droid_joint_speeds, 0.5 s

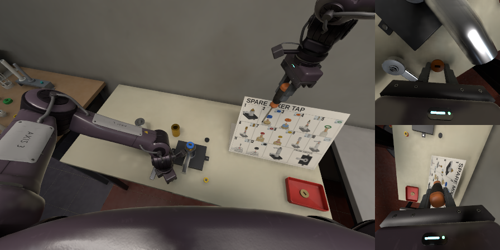R joints 144 42 -145 96 -73 35 -141, 501 -323 383, 0 0 -100, 100 2 0, 29. L joints 78 22 -126 103 -52 -19 -72, 334 90 14, 0 0 -100, -87 -50 0, 34. Torso joints 855. Base. Head 0 55. Camera 129 -2 735, 57 0 -82, 0 -100 0

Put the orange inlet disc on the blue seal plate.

[0.00, 0.00, 0.00, 0.00, 0.00, 0.00, 0.00, 1.00, 0.05, 0.04, 0.04, 0.08, -0.04, 0.02, 0.06, 1.00, 0.000, 0.000, 0.000, 0.000, 0.00, 0.00]
